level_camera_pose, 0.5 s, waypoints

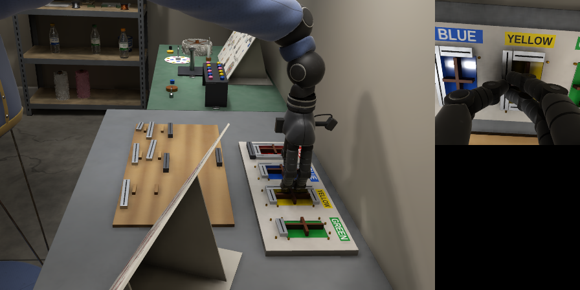R 192 517 902, 0 100 1, 7 1 -100, 0, tips 0 -9 176, 15 7 178, -15 7 178. Base. Camera 561, 2 43 90, 100 -4 0
R548629475500600501507501400000t500500500i500500500m500500500 B500500500

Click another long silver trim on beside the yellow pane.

R548634476499600501507501400000t500515493i500488494m500488495
